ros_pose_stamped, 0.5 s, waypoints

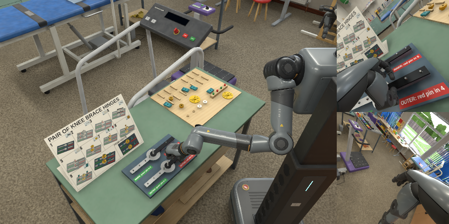R 472 -154 476, 0 -1 -100, 94 -34 0, 96, tips 17 -13 122, 29 106 123, 6 107 125, -18 107 121. L -29 636 43, -1 -1 -100, -56 -83 1, 9, tips 17 -28 108, 25 -62 109, 6 -45 64, -14 -43 57. Base. Camera -823 680 1142, 72 -1 -70, -1 -100 0
right_pose: {position: {x: 0.4718, y: -0.1540, z: 0.4755}, orientation: {x: 0.820, y: 0.573, z: -0.004, w: 0.002}}
right_gripper: {position: 0.0960}
right_thumb: {thumb_x: 0.0168, thumb_y: -0.0127, thumb_z: 0.1219}
right_index: {index_x: 0.0291, index_y: 0.1060, index_z: 0.1235}
right_middle: {middle_x: 0.0056, middle_y: 0.1070, middle_z: 0.1246}
right_ring: {ring_x: -0.0180, ring_y: 0.1068, ring_z: 0.1211}
left_pose: {position: {x: -0.0295, y: 0.6357, z: 0.0429}, orientation: {x: 0.956, y: -0.293, z: -0.006, w: 0.005}}
left_gripper: {position: 0.0093}
left_thumb: {thumb_x: 0.0165, thumb_y: -0.0278, thumb_z: 0.1084}
left_index: {index_x: 0.0253, index_y: -0.0617, index_z: 0.1095}
left_middle: {middle_x: 0.0056, middle_y: -0.0455, middle_z: 0.0636}
left_ring: {ring_x: -0.0135, ring_y: -0.0425, ring_z: 0.0569}
base: {forward: 0.0000, left: 0.0000, turn_left: 0.000}

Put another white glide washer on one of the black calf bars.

left_pose: {position: {x: 0.0011, y: 0.6235, z: 0.0736}, orientation: {x: 0.947, y: -0.322, z: -0.006, w: 0.005}}
left_gripper: {position: 0.0272}
left_thumb: {thumb_x: 0.0167, thumb_y: -0.0164, thumb_z: 0.1084}
left_index: {index_x: 0.0265, index_y: -0.0762, index_z: 0.1085}
left_middle: {middle_x: 0.0056, middle_y: -0.0437, middle_z: 0.0737}
left_ring: {ring_x: -0.0133, ring_y: -0.0405, ring_z: 0.0655}
